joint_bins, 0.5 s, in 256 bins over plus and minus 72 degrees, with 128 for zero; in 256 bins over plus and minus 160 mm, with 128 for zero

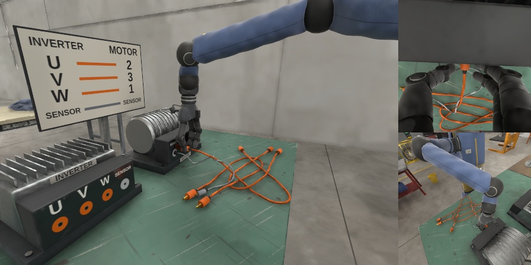R joints 108 25 -123 76 -69 21 -147, 938 -224 89, 2 0 -100, 29 -96 1, 39, tips 0 -31 177, 15 30 178, -15 30 178. Torso joints 617. Base. Camera 360 299 389, 67 -68 -30, -71 -70 1

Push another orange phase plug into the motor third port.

137 149 134 172 137 92 169 64 128 128 128 128 128 128 128 128 128 128 128 128 128
